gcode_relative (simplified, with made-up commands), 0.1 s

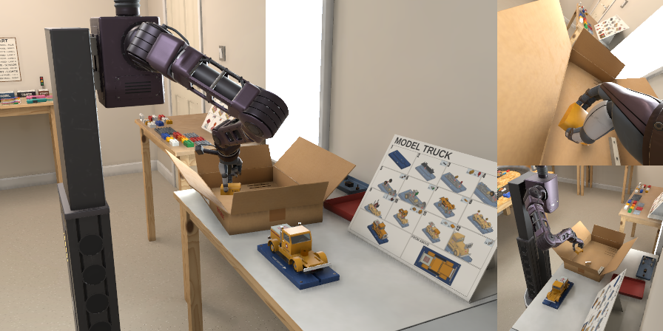R 301 -24 100, -1 -3 -100, 45 89 -4, 39, tips 13 13 104, 20 65 105, 5 65 105, -8 34 48, -18 34 44. Base. Camera -213 -1349 575, 39 88 -28, 91 -41 -1

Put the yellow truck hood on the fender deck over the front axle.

G91 G1 X-1.6 Y-19.3 Z10.5 A0.1 B-0.1 C3.0 S24.2
